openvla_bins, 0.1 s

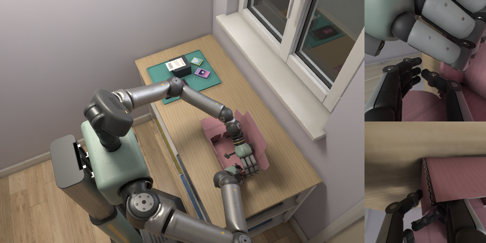R 287 266 1485, 48 5 87, -52 -79 33, 4, tips 0 -12 144, 23 11 146, 0 9 146, -23 8 145. L 335 246 1435, 36 93 2, -4 -1 100, 0, tips 0 1 138, 23 -16 146, 0 -17 147, -23 -16 146. Base. Camera 2202, -7 -55 -83

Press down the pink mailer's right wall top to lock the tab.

128 128 128 128 128 128 0 128 128 128 128 128 128 128 128 128 128 128 128 128 125 123 128 128 128 65 128 132 128 128 128 128 128 128 128 128 128 128 128 128 128
